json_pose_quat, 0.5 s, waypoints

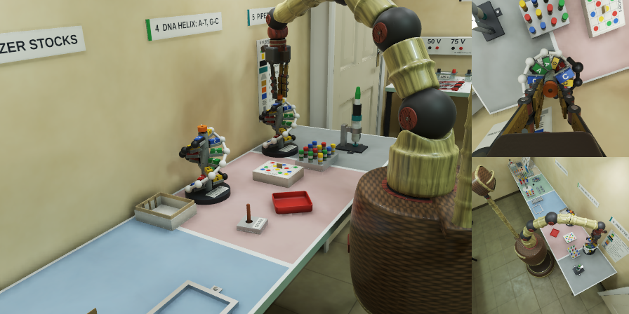R 477 -569 246, 0 0 -100, 62 78 0, 27. Base. Camera 231 1060 603, 24 -90 -35, -97 -24 -5
{"arm": {"position": [0.477, -0.569, 0.246], "rotation": [0.001, 0.331, 0.944, 0.000], "gripper": 0.027}, "base": [0.000, 0.000, 0.000]}

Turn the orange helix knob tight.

{"arm": {"rotation": [0.000, 0.318, 0.948, 0.000], "gripper": 0.038}}
